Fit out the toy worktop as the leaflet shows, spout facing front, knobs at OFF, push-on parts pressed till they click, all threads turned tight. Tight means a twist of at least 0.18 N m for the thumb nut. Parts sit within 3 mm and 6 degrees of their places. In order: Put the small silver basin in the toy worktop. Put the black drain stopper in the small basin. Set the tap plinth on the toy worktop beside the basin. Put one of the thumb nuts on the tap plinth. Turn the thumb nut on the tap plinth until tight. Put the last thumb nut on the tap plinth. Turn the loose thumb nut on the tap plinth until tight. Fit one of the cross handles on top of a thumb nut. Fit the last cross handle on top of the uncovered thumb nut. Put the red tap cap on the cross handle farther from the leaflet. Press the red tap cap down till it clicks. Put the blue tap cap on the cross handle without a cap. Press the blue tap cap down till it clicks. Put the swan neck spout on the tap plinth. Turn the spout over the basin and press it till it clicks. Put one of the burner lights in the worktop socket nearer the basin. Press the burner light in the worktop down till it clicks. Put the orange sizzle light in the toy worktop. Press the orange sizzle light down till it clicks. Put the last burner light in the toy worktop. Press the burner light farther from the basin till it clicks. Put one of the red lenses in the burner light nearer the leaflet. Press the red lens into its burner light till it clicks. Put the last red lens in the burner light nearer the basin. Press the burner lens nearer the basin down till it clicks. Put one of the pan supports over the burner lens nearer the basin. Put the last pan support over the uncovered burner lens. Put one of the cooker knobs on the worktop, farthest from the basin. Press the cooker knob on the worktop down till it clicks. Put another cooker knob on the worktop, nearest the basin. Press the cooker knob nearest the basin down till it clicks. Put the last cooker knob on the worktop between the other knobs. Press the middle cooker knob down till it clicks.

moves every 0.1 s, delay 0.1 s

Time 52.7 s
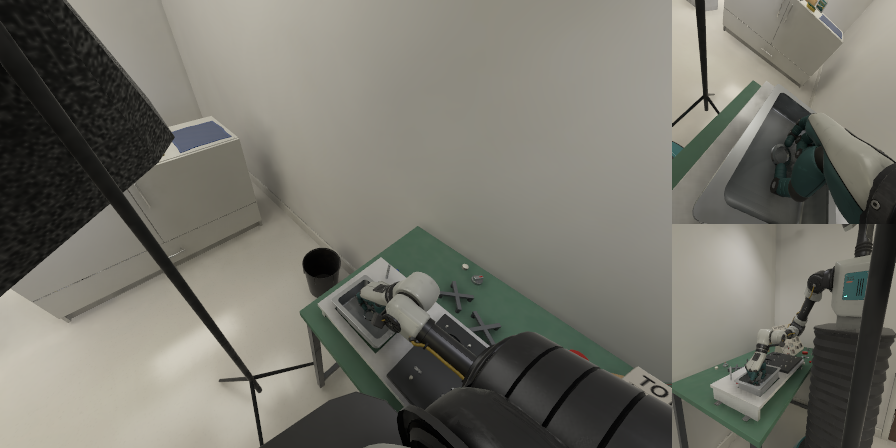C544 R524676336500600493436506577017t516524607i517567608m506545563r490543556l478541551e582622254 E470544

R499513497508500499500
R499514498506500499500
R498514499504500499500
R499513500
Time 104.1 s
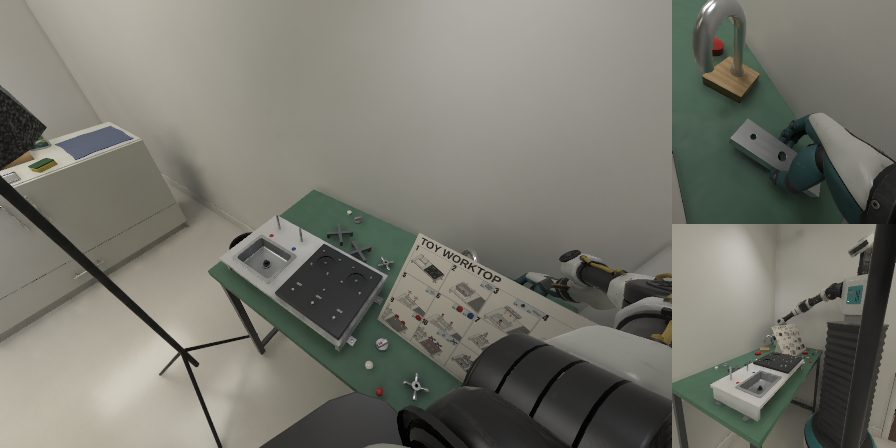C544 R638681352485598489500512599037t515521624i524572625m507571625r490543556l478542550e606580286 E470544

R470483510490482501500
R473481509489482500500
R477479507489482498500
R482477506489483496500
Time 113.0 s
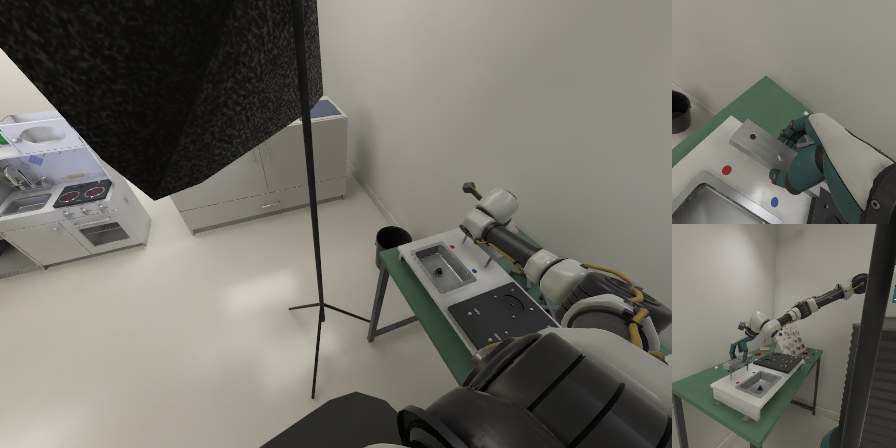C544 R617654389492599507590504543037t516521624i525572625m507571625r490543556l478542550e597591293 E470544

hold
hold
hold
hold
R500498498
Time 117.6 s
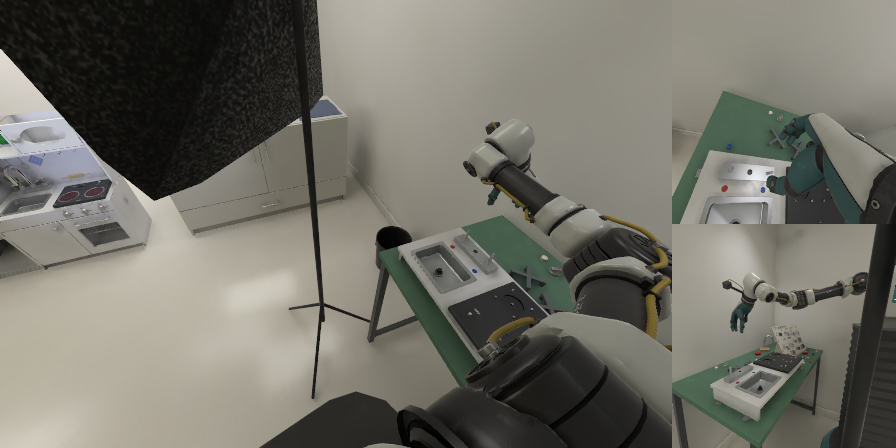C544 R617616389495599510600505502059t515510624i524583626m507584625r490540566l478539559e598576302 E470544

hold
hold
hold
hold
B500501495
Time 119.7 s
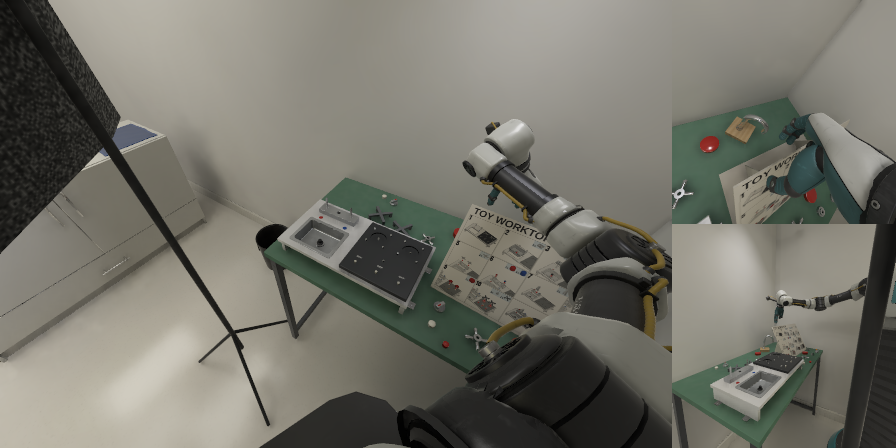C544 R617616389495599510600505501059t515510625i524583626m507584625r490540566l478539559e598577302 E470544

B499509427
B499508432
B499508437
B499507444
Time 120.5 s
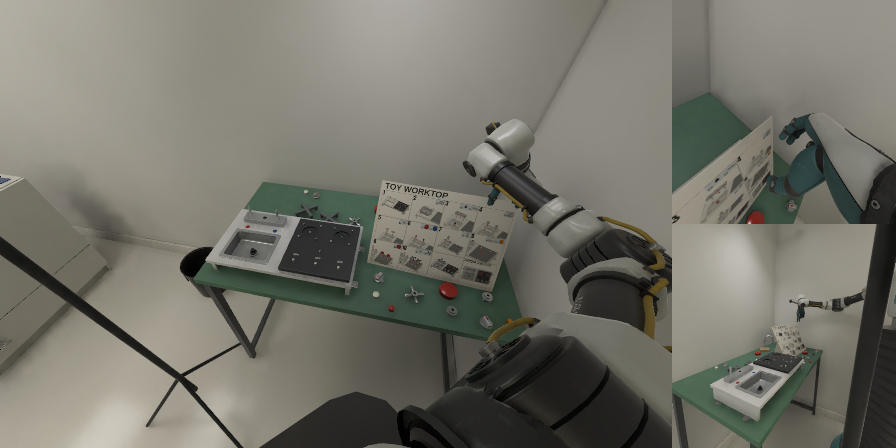C544 R617616389495599510600505501059t515510625i524583626m507584625r490540566l478539559e598577302 E470544

B499501490
hold
hold
R497500498
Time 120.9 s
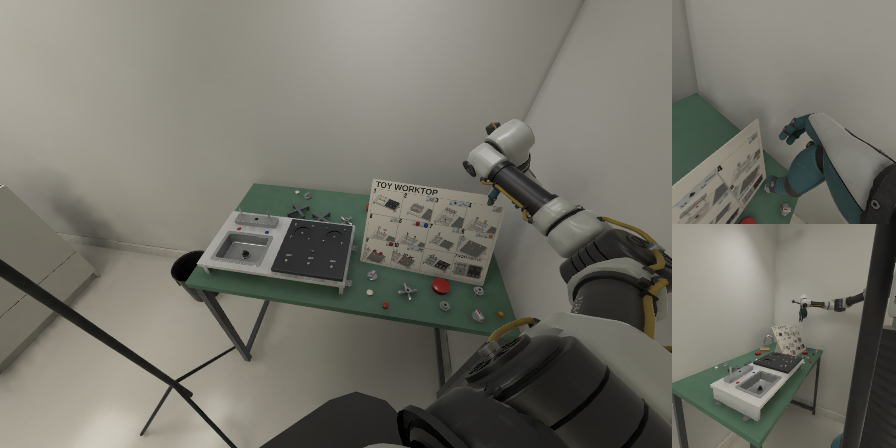C544 R617616389495599510600505501059t515510625i524583626m507584625r490540566l478539559e598577302 E470544

R491509497500499500500
R483521495499498499500
R477535491498497499500
R474546488497497499500
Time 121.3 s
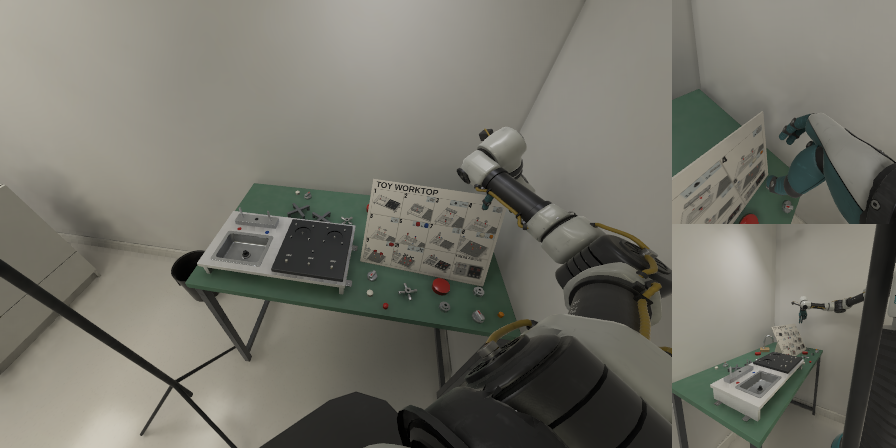C544 R612624388496600508600504503059t515510625i524583626m507584625r490540566l478539559e596582301 E470544

R478551484498497499500
R484554480498497499500
R494554475498496498500
R501553473497496498500
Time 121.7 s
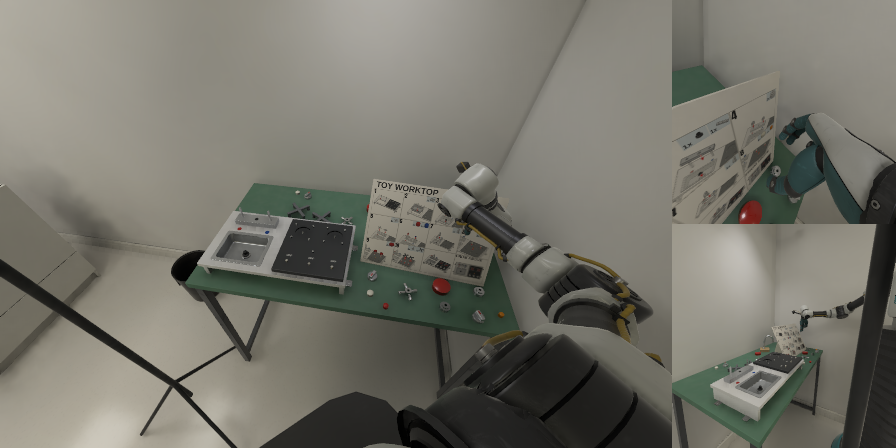C544 R606645380497600505600502507059t515510625i524583626m507584625r490540566l478539559e595593295 E470544

R509550471497497498500
R514549470498497499500
R520546469498498499500
R521544471498498499500
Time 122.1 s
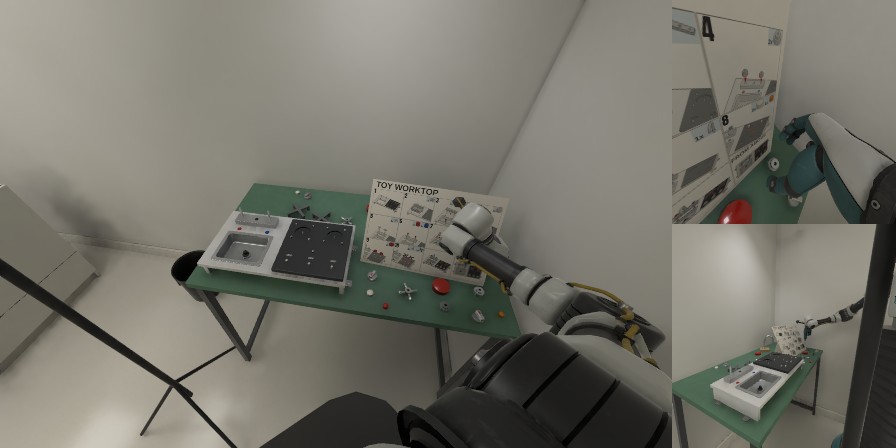C544 R611664369499600502599501511059t515510624i524583626m507584625r490540566l478539559e597597286 E470544

R516537479
R509528488499499499500
R503514495
hold
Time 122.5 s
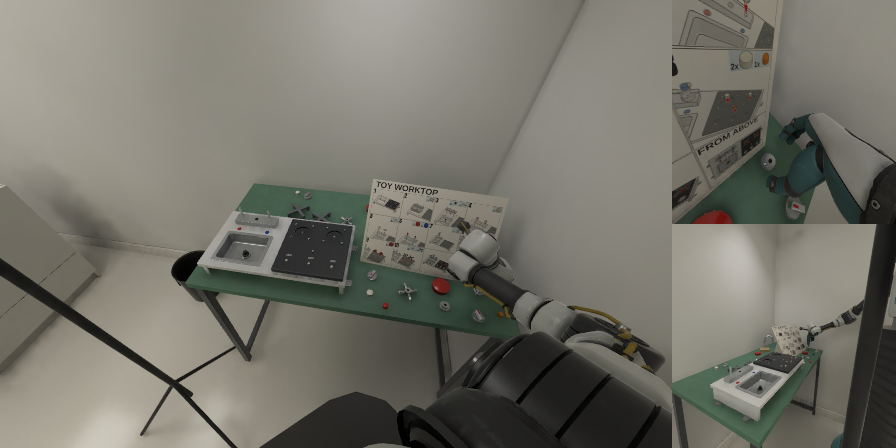C544 R616677363500600500599500513059t515510624i524583626m507584625r490540566l478539559e595603282 E470544

hold
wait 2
R499498500
R500498501
hold
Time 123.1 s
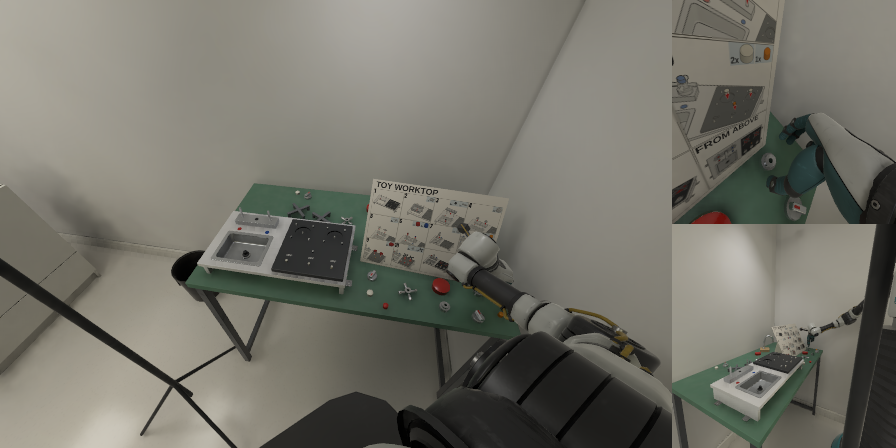C544 R616677364500600500599500513059t515510624i524583626m507584625r490540566l478539559e595603282 E470544

R500497500
hold
hold
hold
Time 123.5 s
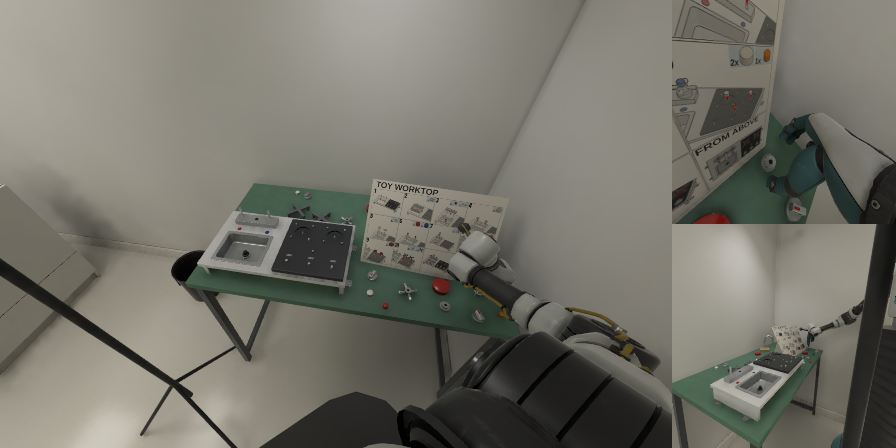C544 R616677364500600500599500513059t515510625i524583626m507584625r490540566l478539559e595603282 E470544

R499511499t500505500i500495500m500495500
R499522498
R499527498i500495500m500495500
R499520499t500504500i500496500m500496500
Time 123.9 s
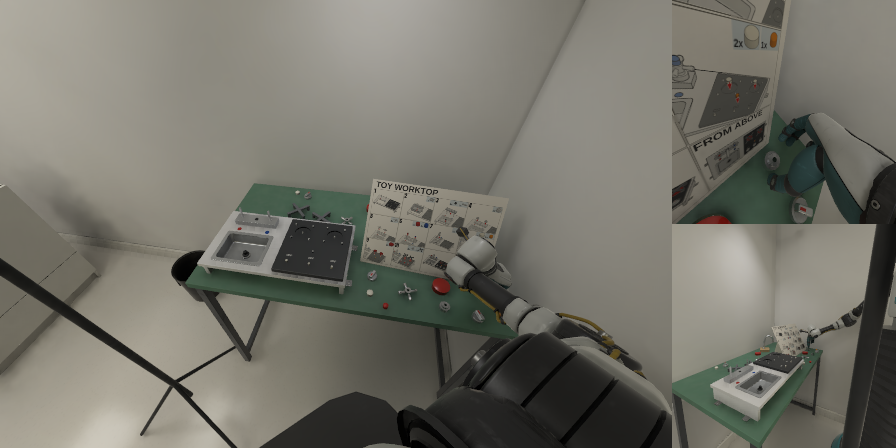C544 R617684363500600499599500513050t515514625i524578626m507579625r490540566l478539559e590609282 E470544

R499513500i500498500m500498500
R499507499t501512498i499493499m500494499r500500498l501500498
R499503499t500505499i500497499m500497499r499500500l501500500
Rt500499500i500501500m500500501r500500501
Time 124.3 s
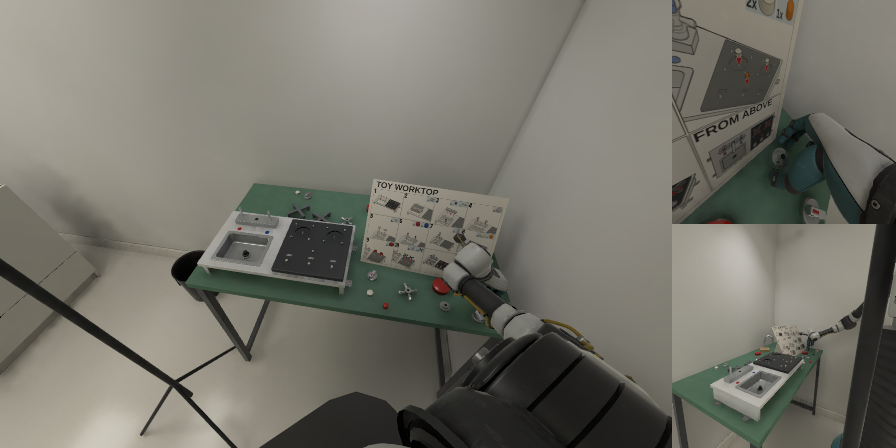C544 R617688363500600500599500513036t516523623i523573625m507574624r490540565l479539558e586612283 E470544

R499498500t499495501m500502501l500500501
hold
hold
Rt500505500i500495500m500495500
Rt500506500
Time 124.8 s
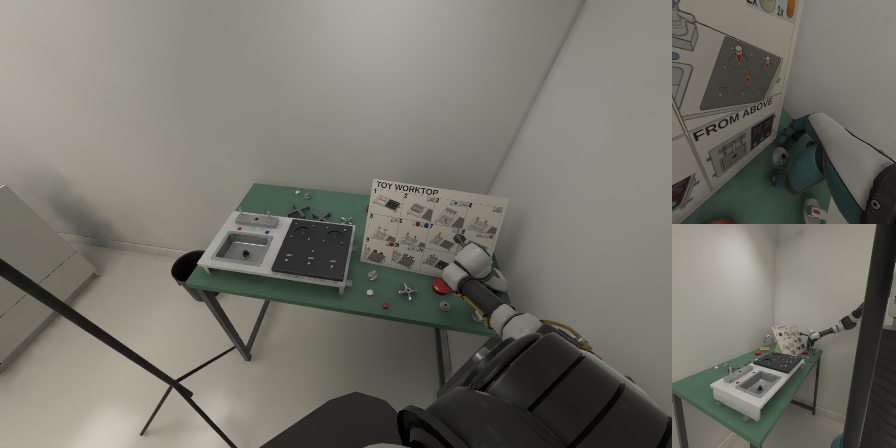C544 R617688363500600500599500513042t515519624i524575625m507575625r490540566l479539559e586612283 E470544

Ri500495500m500495500
Rt500505500i500495500m500495500
Rt500504500i500495500m500495500
Rt500504500i500495500m500495500
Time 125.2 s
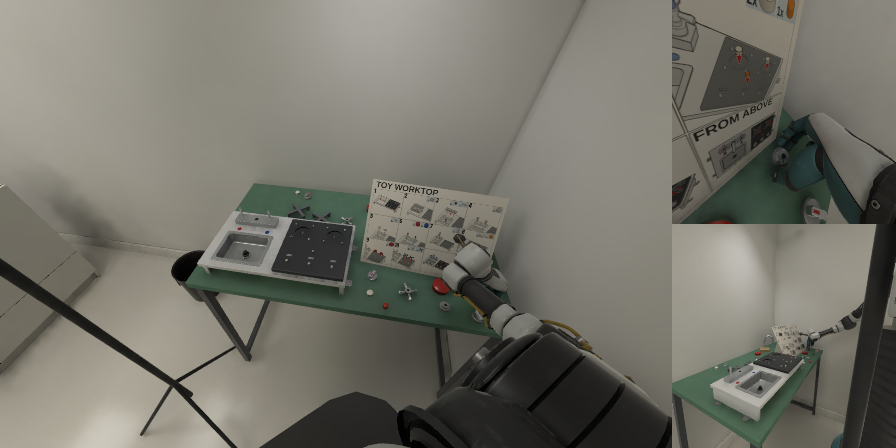C544 R617688363500600500599500513028t515525624i524568626m507568626r490540566l479539559e586612283 E470544

Rt500499500i500495500m500499500
Rt500499500i500494500
Rt500504499i500499499m500497499
Rt501511498i499498499m500495498r500500498l500500499
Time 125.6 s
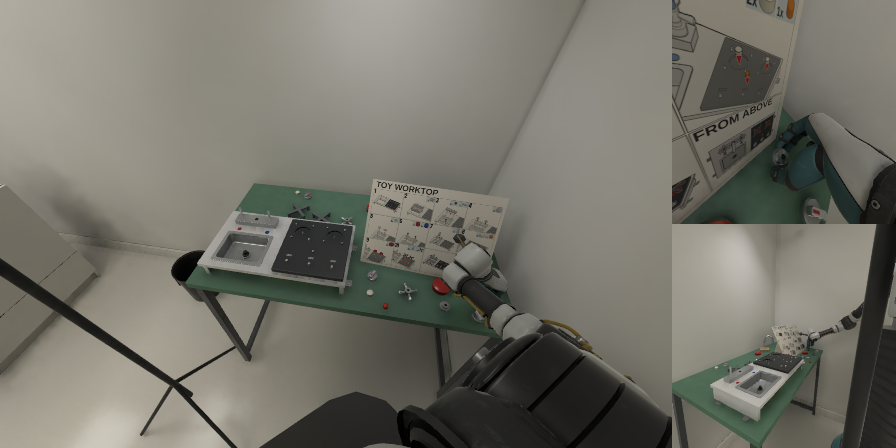C544 R617688363500600500599500513027t515524625i524564626m507566626r490540566l479539559e586612283 E470544

Rt501512498r500500497l501500497
Ri499496499m499495498
R499496499t501511497m499494498r500500497
R499492499i500495498r500500497l501500497
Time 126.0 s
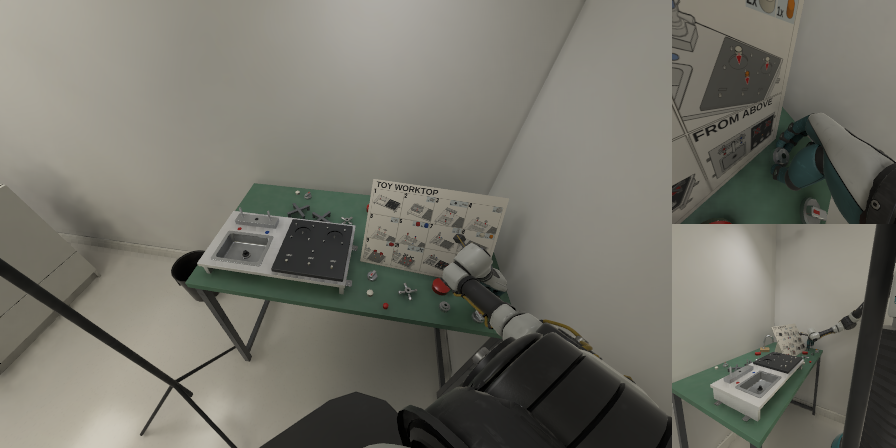C544 R617688363500600500599500513024t515527624i523565625m506566625r490540563l479539557e586612283 E470544

R493484501500495500500
R481476504500486500500r500500497
R466472506500476500500t500511497i499495499r500500497l500500498
R456473508500468500500m500493498
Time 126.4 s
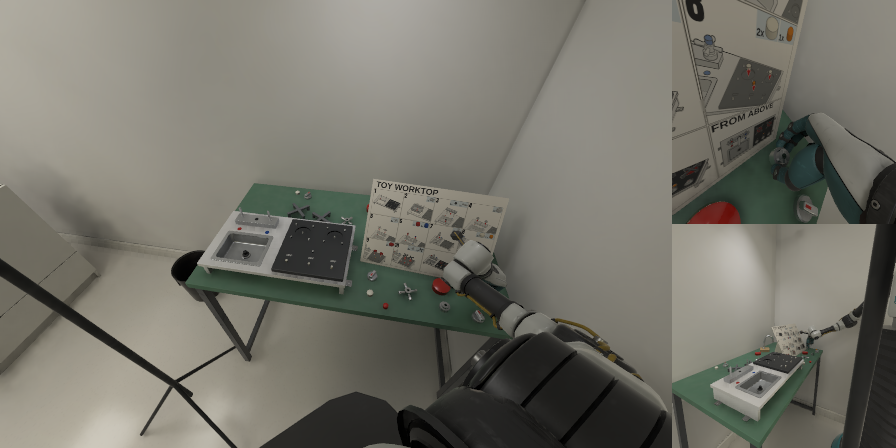C544 R610681365500600500596500528024t516527624i524565625m506566625r491540560l479539554e593607279 E470544

R451477509500464500500t500513497i499494499r500501497l500501498
R451479510500463500500t500514496m500492497
R453481511500463500500l500501499
R455481511500462501500r499501499l500501499
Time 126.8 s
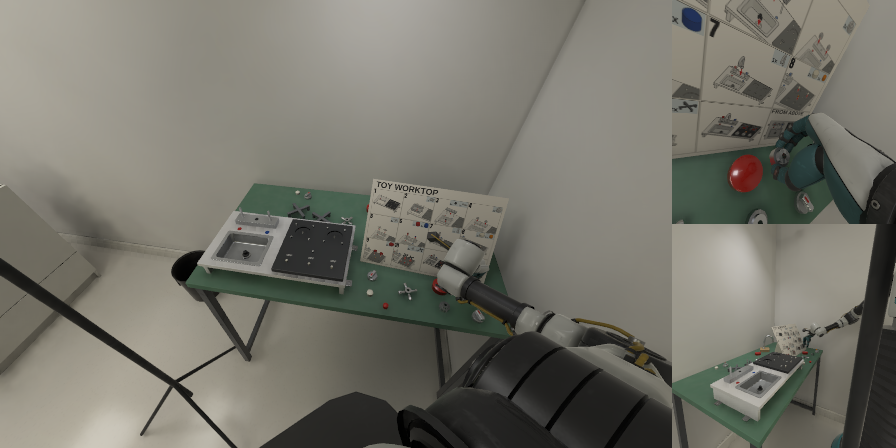C544 R592673369501600500572499570023t515527624i524565625m506566625r491541557l479540552e599601277 E470544

R456482511500462501500
R457482511500462500500
R458482511500463500500r500502499l500501499
R459482511500463500500
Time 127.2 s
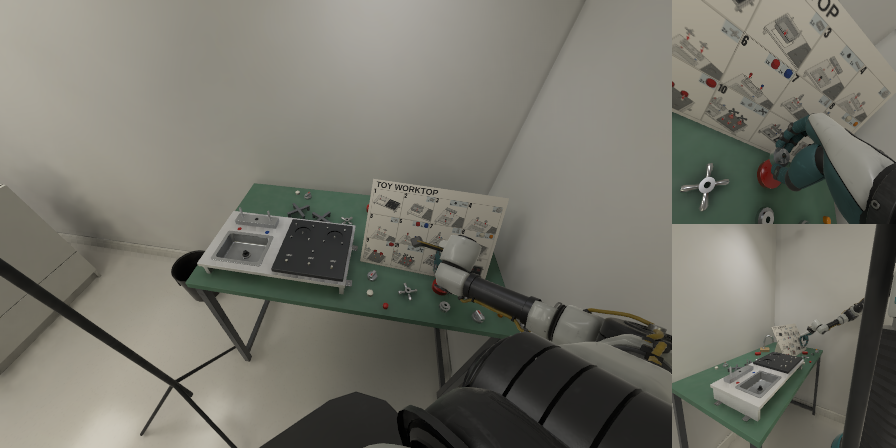C544 R576666373501600500529500596023t515527624i524565625m506566625r490542556l479541551e602594279 E470544

R461483512500463501500
R462483513500462500500
R462483513500462500500
R463483513500463500500
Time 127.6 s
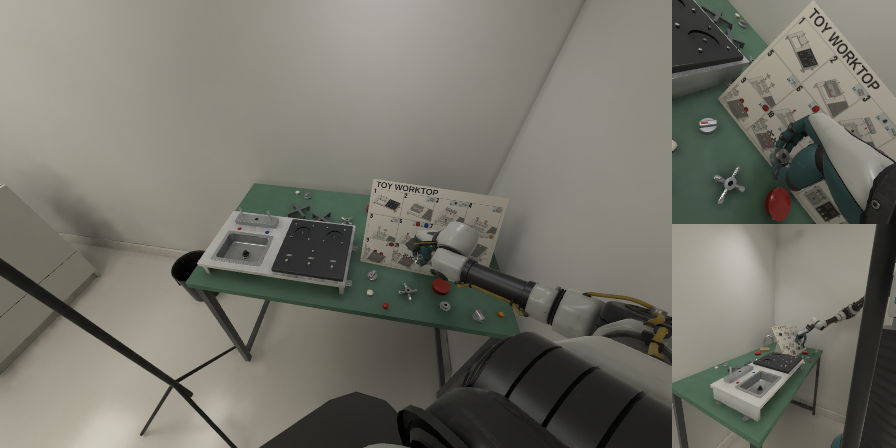C544 R561660378501600500479500598023t515527624i524565625m506566625r490543556l478542550e602592284 E470544

R465483513500465500500
R464483514500464500500
R463483514500464500500
R462483514500463500500
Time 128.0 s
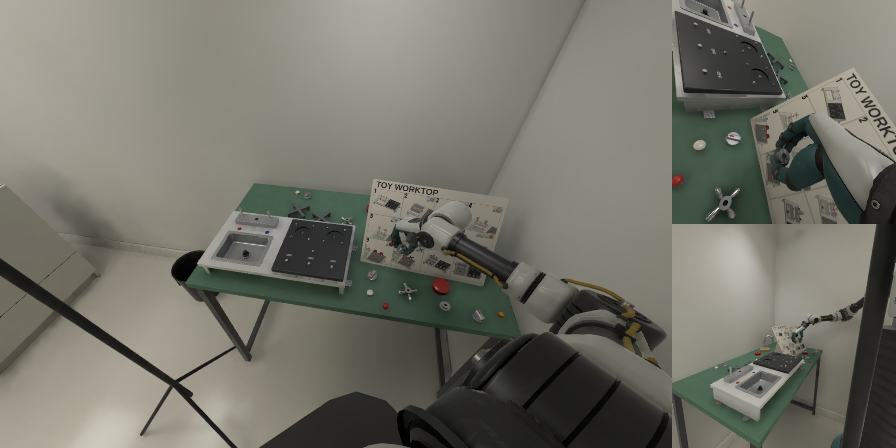C544 R548654383500600500437500577023t515527624i524565625m506566625r490543556l478542550e593598291 E470544

R462483515500463500500
R460482516501462500500
R462483515501465500500
R468485512501471500500
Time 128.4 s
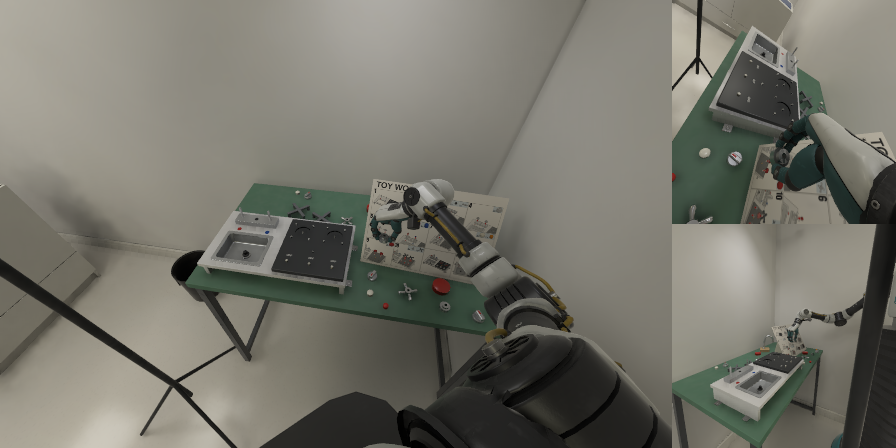C544 R533648389500600500408500538023t515527624i524565625m506566625r490543556l478542550e574606305 E470544

R479489507500481500500
R491493502500491500500
hold
R501498498
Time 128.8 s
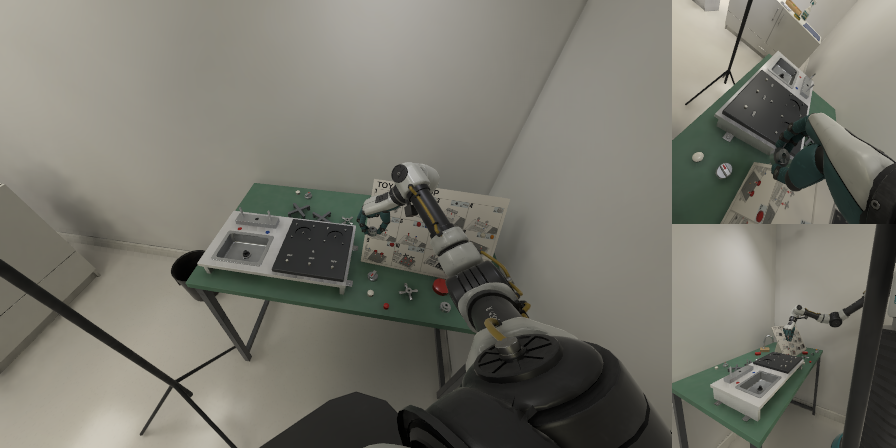C544 R528646391500600500402500522023t515527624i524565625m506566625r490543556l478542550e565606311 E470544

hold
hold
hold
B501499501
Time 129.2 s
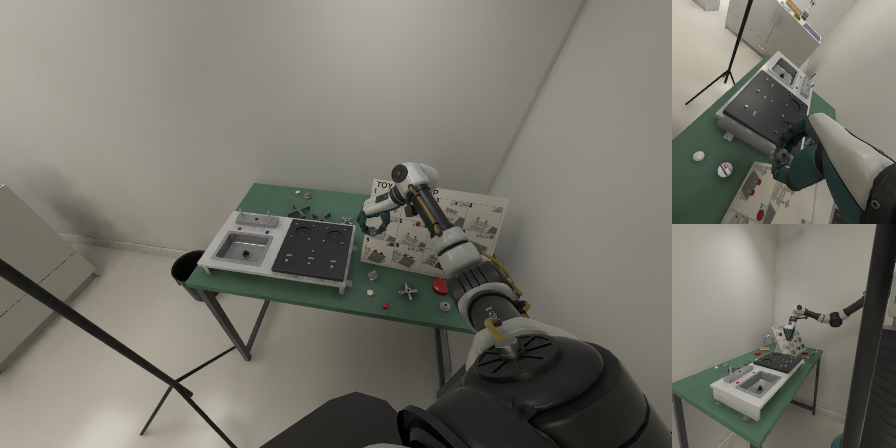C544 R528646391500600500402500522023t515527624i524565625m506566625r490543556l478542550e565606311 E470544

R499498499 B504496508
B509491521
B515486534
B520482546
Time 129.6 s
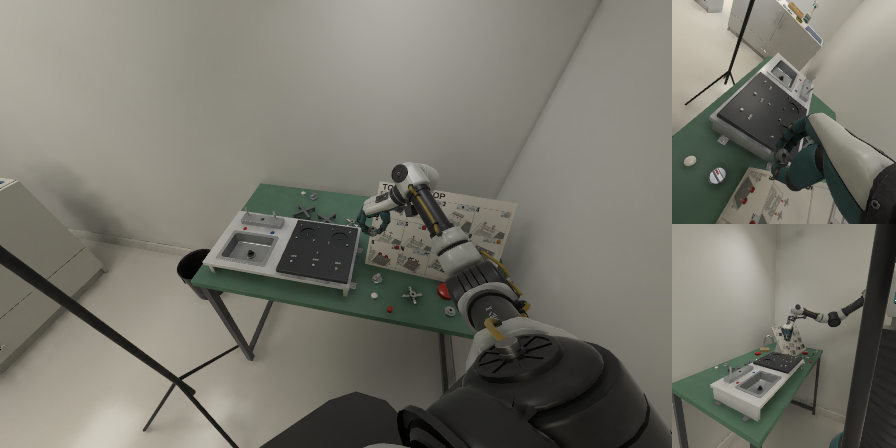C544 R528645392499600501402499522023t515527624i524565625m506566625r490543556l478542550e565606313 E470544

B526477557
R498500502500499499500 B530474565
B533472571
B535470577
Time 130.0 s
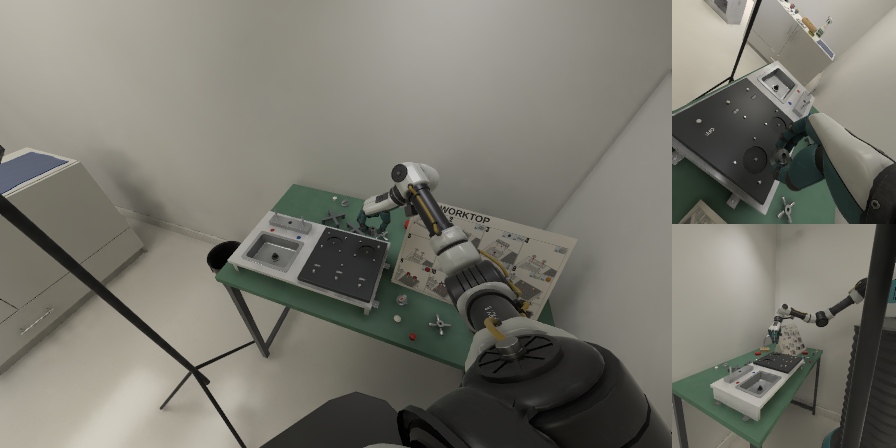C544 R528646392500600501402500521023t515527624i524565625m506566625r490543556l478542550e564606311 E470544

B536469580
B536469580
B535470577
B534472573
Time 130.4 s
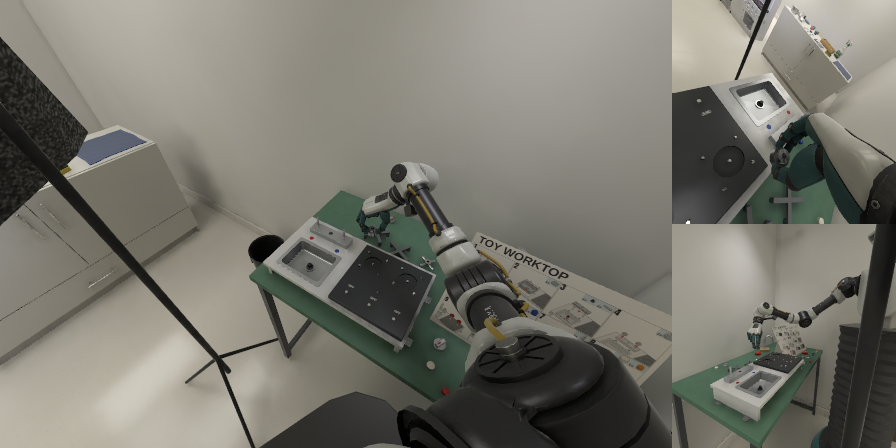C544 R528646391500600500402500521023t515527624i524565625m506566625r490543556l478542550e563606311 E470544

B531474568
B527476560
B522480549
B517485538
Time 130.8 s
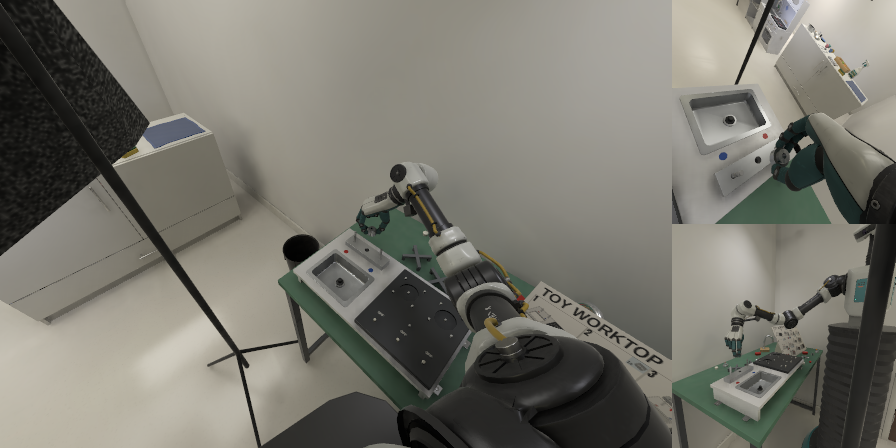C544 R528646391500600500402500521023t515527624i524565625m506566625r490543556l478542550e564606309 E470544

B511490526
B505495513
hold
hold
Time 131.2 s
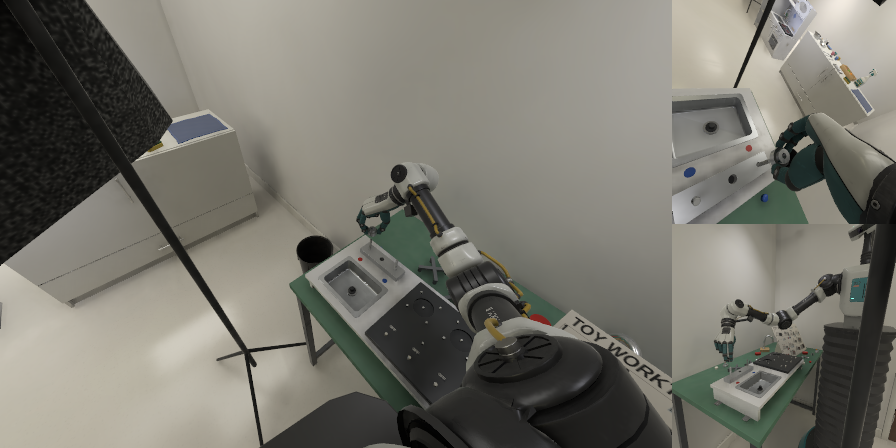C544 R528646391500600500402500521023t515527624i524565625m506566625r490543556l478542550e565606309 E470544

R500498498
hold
hold
Rt501513497i498493498m500491497
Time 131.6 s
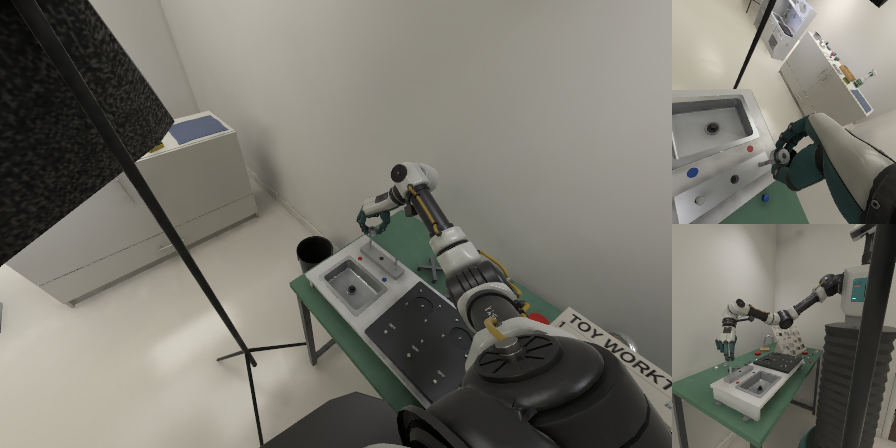C544 R528646392500600501402500521023t515527624i524565625m506566625r490543556l478542550e564606311 E470544

hold
hold
R499508498500500501500
R499517499499500502500
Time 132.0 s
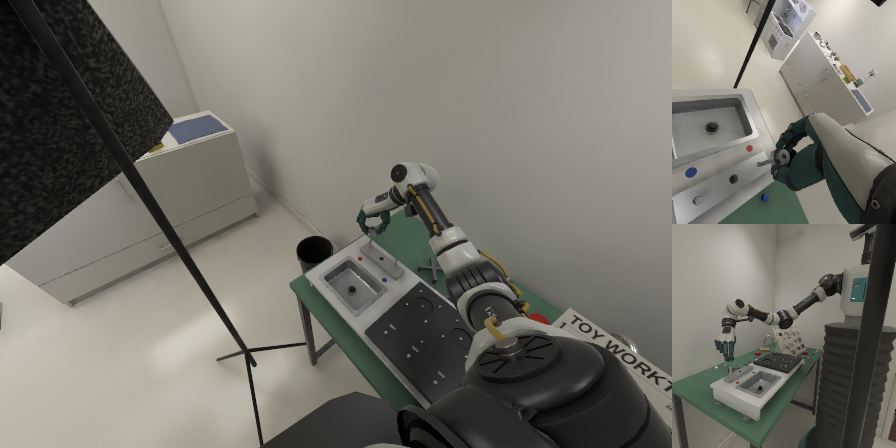C544 R528647392500600501402500521024t515527624i523564625m506565625r490543556l478542550e564606311 E470544

R499519499
R500512499
R500506499
R499504498
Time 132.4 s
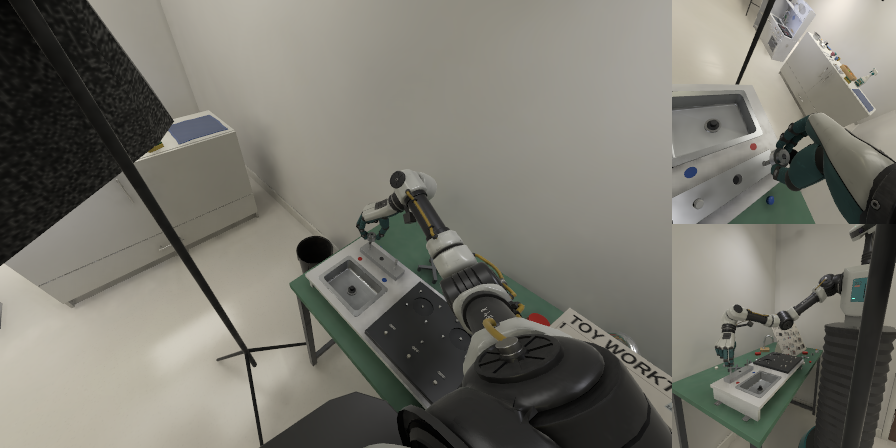C544 R528653392498600499402499521024t515527624i523564625m506565625r490543556l478542550e562607311 E470544

R499502498
R499502498
R500502499
hold
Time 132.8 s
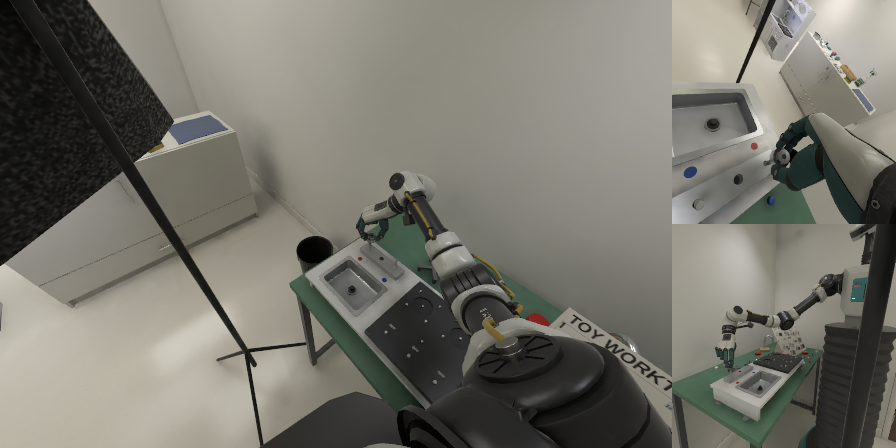C544 R528654392498600500402498521023t515526624i523564625m506565625r490543556l478542550e562607311 E470544

hold
R501500499
R501499500t500514496i500495498m500493497
R501499500
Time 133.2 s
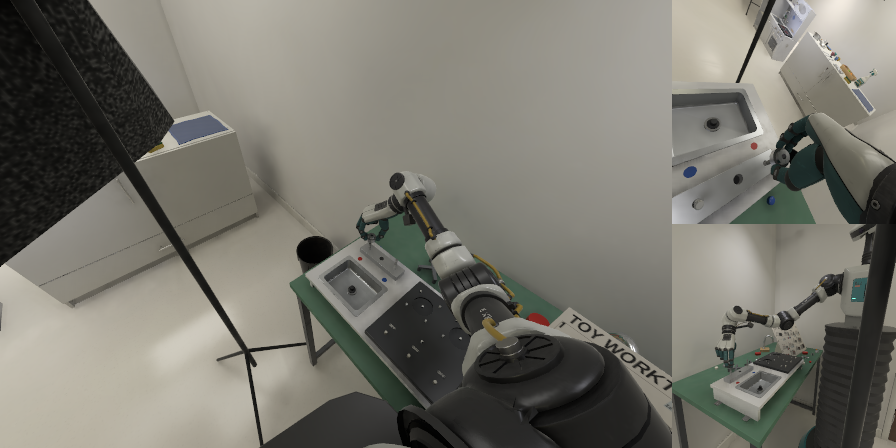C544 R528654392498600500402498521023t515526624i523564625m506565625r490543556l478542550e562607311 E470544

R500499500
R498499499
hold
R497498498
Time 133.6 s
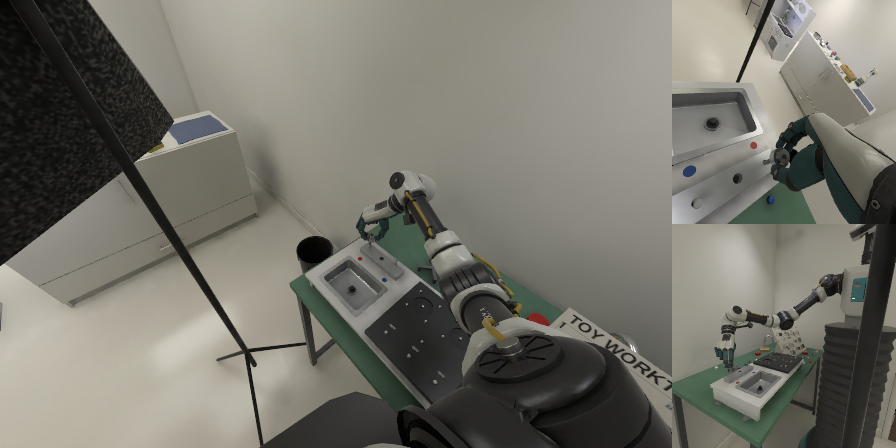C544 R528654392498600500402499521023t515527624i524564624m507565625r490543556l478542550e561607311 E470544

R498498498
R498498497
R499498496
R500498496
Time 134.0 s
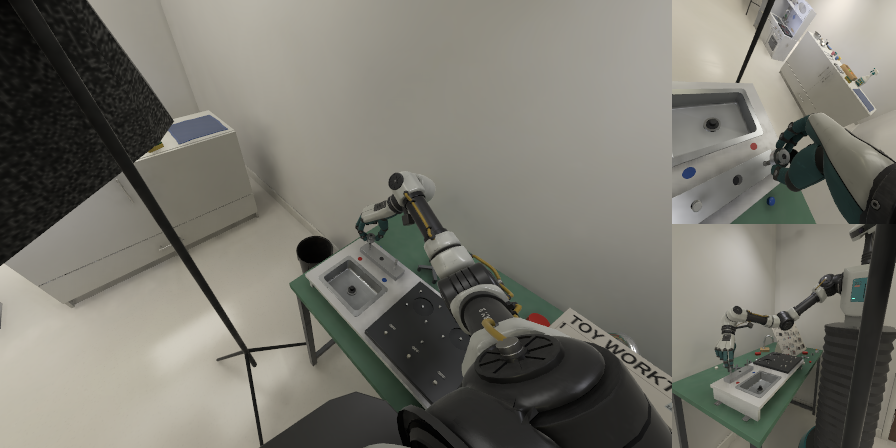C544 R527654392499600500402499521023t515526624i524564624m507565625r490543556l478542550e561607311 E470544

R501498496
hold
R502498497
R502498498
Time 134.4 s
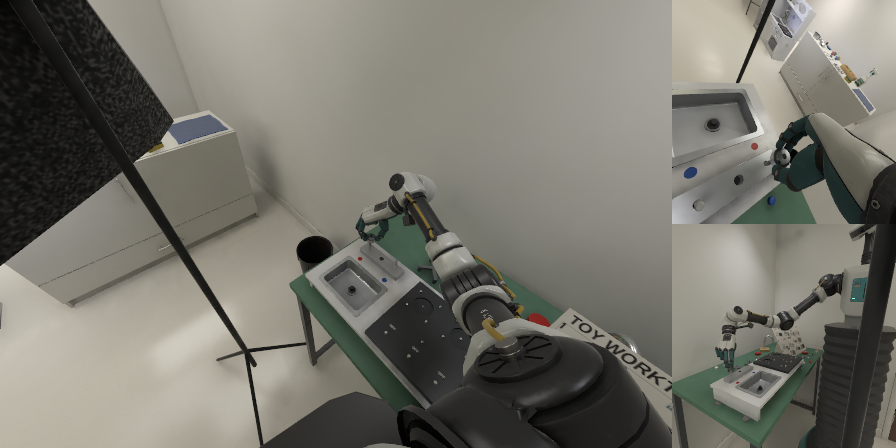C544 R528654391498600500402498521023t514527624i524564624m507566625r490543556l478542550e562607310 E470544

R502498499
hold
R501498499
R500498499
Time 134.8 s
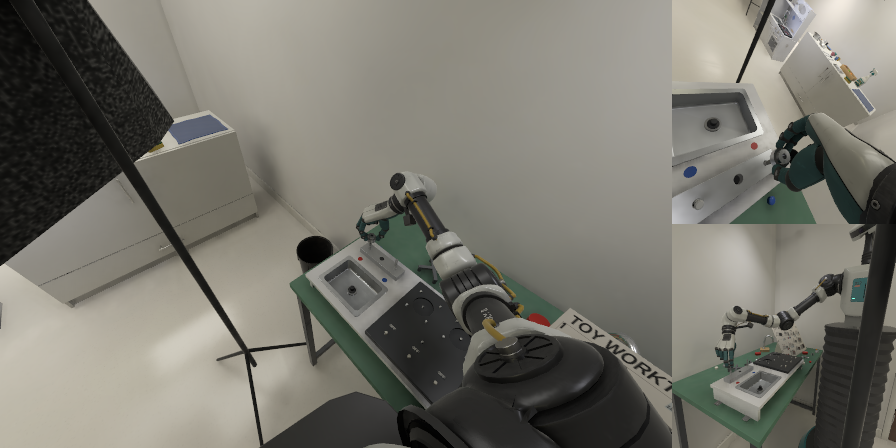C544 R528654392498600500402498521023t514527624i524564624m507566625r490543556l478542550e562607311 E470544

R499498498t503514497i499495499m499491497
R499499498
R500501498
hold
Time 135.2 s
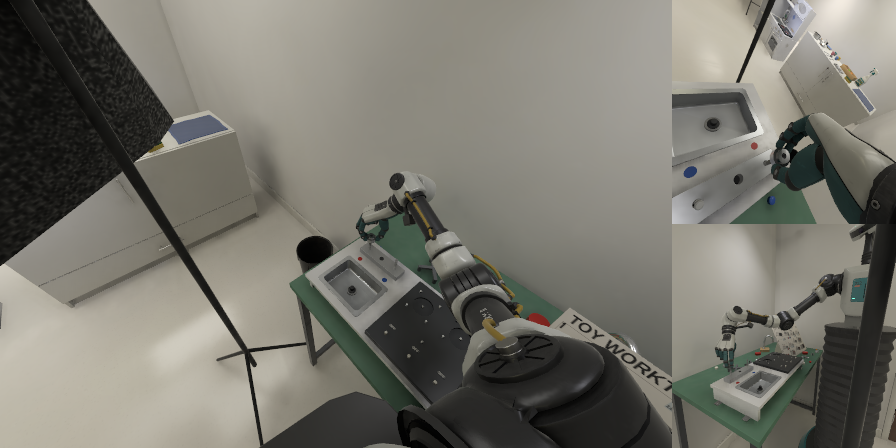C544 R528654392498600500402499521023t516527624i524565625m506566625r490543556l478542550e562607311 E470544

hold
hold
R499507498
R499515498
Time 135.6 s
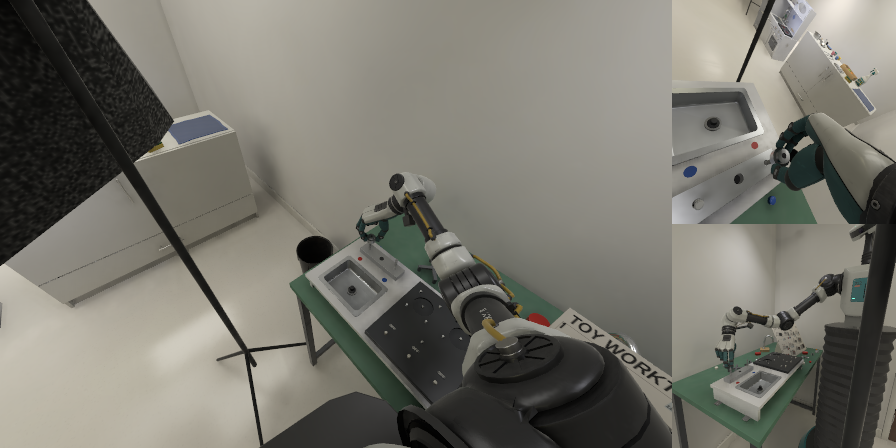C544 R528656392498600500402499521023t516527624i524565625m506566625r490543556l478542550e561608311 E470544

R499521498
R500520498
R500515498
R500508498501503500500
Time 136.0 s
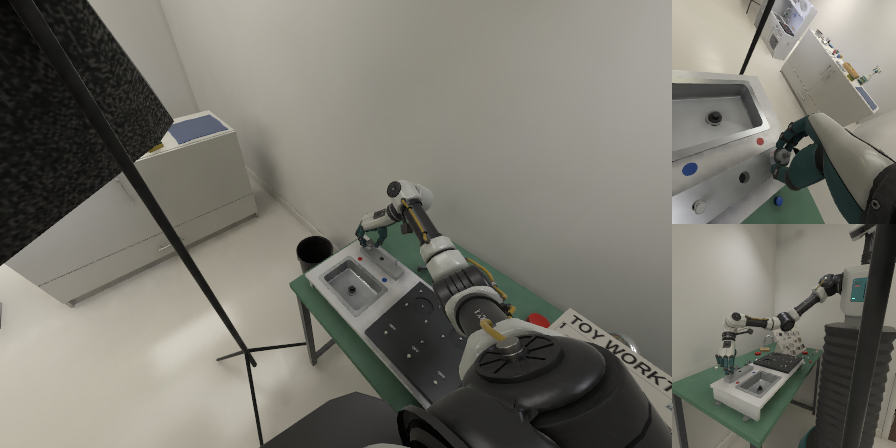C544 R528664392498600499402499521023t516528624i524565625m506566625r490543556l478542550e558609311 E470544

R500503498500518500500t500513497
R500500498500535500500
R500498498499545500500
R500498498500548500500
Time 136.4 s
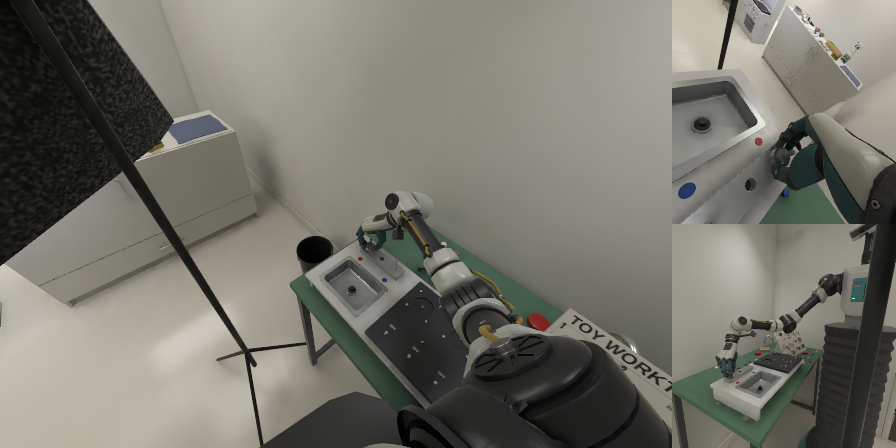C544 R528665392498600499416499555023t514528624i524565625m506567625r490543556l478542550e564614302 E470544

R500498498500549500500
R500498498500551500500
R500498498499552500500
R500498498499554499500i498493498m500489496
